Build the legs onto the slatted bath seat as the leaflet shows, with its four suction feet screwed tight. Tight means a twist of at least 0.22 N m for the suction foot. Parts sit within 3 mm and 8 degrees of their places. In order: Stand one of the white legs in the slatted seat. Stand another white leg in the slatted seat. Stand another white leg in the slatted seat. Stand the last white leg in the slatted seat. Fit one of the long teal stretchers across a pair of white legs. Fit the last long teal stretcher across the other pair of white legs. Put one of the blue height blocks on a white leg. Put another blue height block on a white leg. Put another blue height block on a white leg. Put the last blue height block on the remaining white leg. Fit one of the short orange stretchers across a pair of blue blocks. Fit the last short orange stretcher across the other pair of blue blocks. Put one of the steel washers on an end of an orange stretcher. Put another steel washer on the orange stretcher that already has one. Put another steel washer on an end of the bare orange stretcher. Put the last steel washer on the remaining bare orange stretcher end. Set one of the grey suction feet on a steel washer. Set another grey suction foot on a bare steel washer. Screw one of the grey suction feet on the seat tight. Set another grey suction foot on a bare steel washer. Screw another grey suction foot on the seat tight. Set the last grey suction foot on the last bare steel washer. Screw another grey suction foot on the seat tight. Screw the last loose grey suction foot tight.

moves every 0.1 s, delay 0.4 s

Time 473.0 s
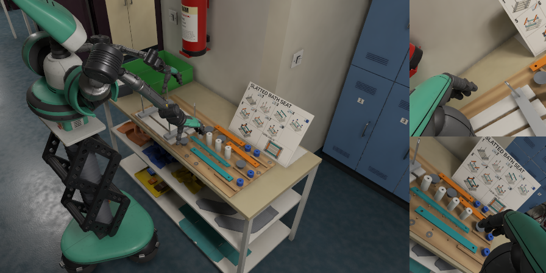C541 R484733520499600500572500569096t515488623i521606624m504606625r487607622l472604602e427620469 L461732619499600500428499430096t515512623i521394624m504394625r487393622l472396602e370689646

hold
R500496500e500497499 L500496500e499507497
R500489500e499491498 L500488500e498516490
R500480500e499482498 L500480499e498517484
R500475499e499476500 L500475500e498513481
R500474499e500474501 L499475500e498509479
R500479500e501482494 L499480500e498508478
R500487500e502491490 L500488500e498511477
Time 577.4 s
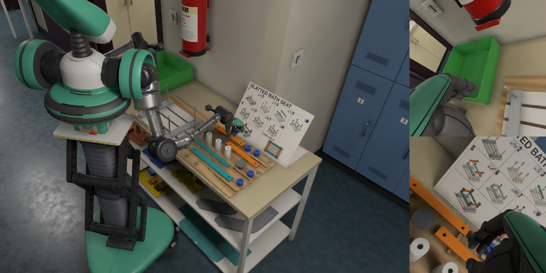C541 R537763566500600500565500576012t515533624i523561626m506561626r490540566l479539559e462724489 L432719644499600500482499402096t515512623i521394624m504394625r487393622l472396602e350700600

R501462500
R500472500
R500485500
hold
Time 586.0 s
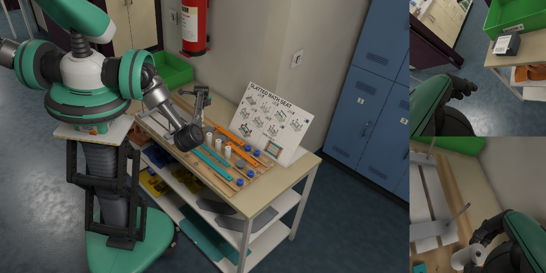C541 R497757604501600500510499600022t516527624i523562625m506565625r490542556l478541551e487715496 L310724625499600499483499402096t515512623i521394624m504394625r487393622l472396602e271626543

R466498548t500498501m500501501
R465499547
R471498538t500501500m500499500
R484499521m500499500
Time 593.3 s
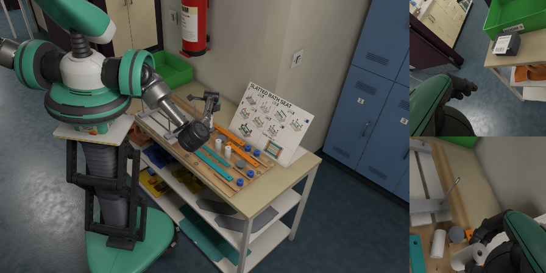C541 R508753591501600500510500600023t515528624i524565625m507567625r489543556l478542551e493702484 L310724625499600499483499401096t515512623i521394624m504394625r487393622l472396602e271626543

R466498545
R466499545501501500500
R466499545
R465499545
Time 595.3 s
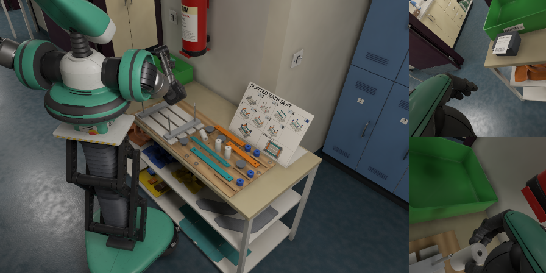C541 R447746676503600501514499599023t515528624i524565625m507567625r489543556l478542551e466709570 L310724625499600499483499402096t515512623i521394624m504394625r487393622l472396602e271626543

hold
hold
R500503500501500500500
R500507501
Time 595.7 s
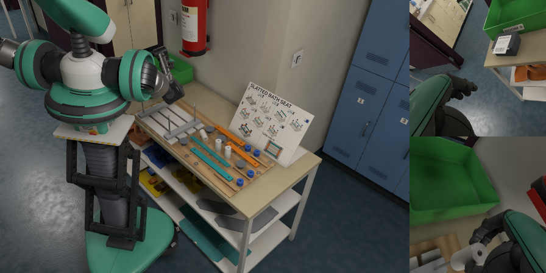C541 R446747677502600502514498599023t515528624i524565625m507567625r489543556l478542551e465709571 L311724625499600499483499402096t515512623i521394624m504394625r487393622l472396602e271626543

R501511501501501500500
R500514500
R500525500
R500536500
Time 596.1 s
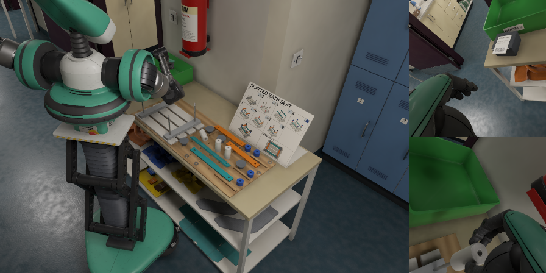C541 R446748677503600503514497599023t515528624i524565625m507567625r489543556l478542551e465710570 L310724625499600499483499402096t515512623i521394624m504394625r487393622l472396602e271626543

R501544499
R500544499
R499542500
R500539500
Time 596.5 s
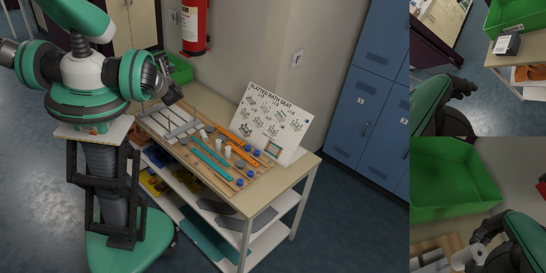C541 R446758677503600503515496599023t515528624i524565625m507567625r489543556l478542551e463711569 L310724625499600499483499401096t515512623i521394624m504394625r487393622l472396602e271626543

R500529499
R500517499
R500506500
hold
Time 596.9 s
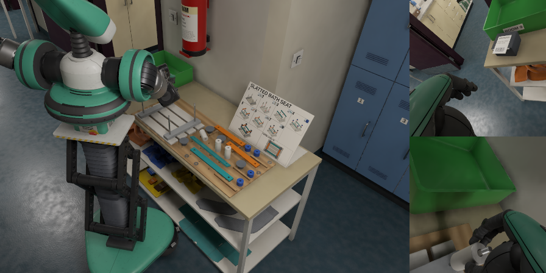C541 R446774677502600503515496599023t515528624i524565625m507567625r489543556l478542551e460712569 L311724625499600499483499402096t515512623i521394624m504394625r487393622l472396602e271626543

hold
Rt500510498i499497499m499493497
Rt500507499i499498500m499495498
Rt500502500i500499500m500498500
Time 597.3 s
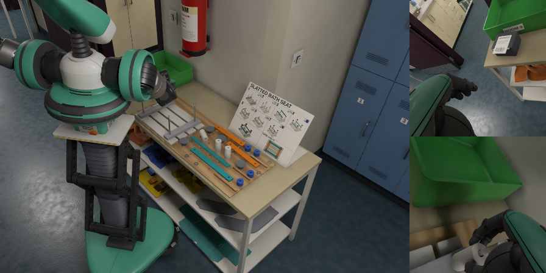C541 R446780677502600504515496599022t516529624i524564625m507568625r489543556l478542551e457712570 L310724625499600499483499401096t515512623i521394624m504394625r487393622l472396602e271626543

Rt500499500i500501500m501501500
Rm501501500
R501501500t499498500i500502500m500502500
Rt499498500i500502500m500502500
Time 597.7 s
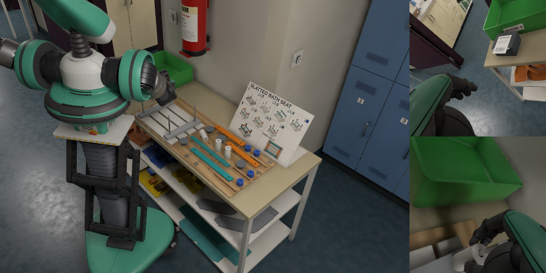C541 R446780677502600504515496599023t516528624i524565625m506568625r489543556l478542551e457712570 L310724625499600499483499401096t515512623i521394624m504394625r487393622l472396602e271626543

Rt499494500i500507500m500506500r500499501l500499501
Rt499493500i500508500r501497503l501498504
Rr500498506l500499503
Rr500499505l501498505
Rt500498500l500500503
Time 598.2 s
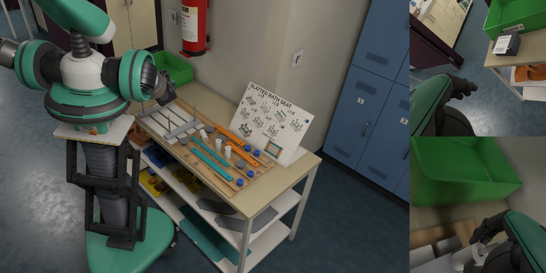C541 R446781677503600504515496599028t516526624i524567625m507570625r489543556l478542551e457712571 L310724625499600499483499402096t515512623i521394624m504394625r487393622l472396602e271626543

Rr500500502l500500503
Ri499500500r500500502l500500502
Rr500500502
R500497500r500500502
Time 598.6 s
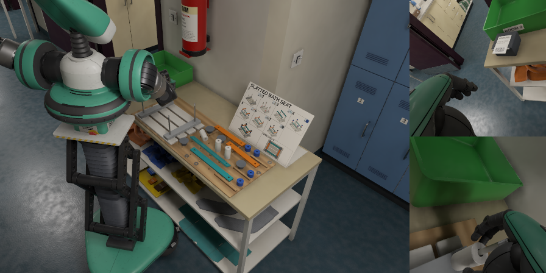C541 R446781677503600504515496599040t515519624i524575625m507575625r490540561l478540555e457712571 L310724625499600499483499402096t515512623i521394624m504394625r487393622l472396602e271626543

R500488500r500500502l501500501
R501476499
R502461497
R505452493l500499501
R514454482499501500500e528504483
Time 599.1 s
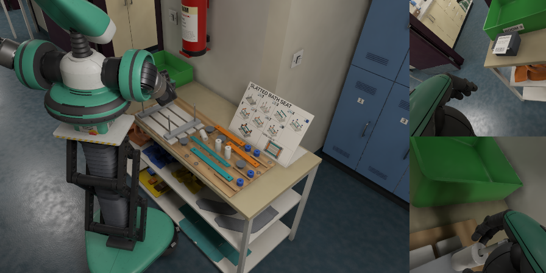C541 R446780677503600504515496599042t515518624i523575625m507575625r490540564l478540558e457712570 L310724625499600499483499402096t515512623i521394624m504394625r487393622l472396602e271626543

R524464470499503501500
R531480460499504501500
R535491456499505501500
R536497454499505500500
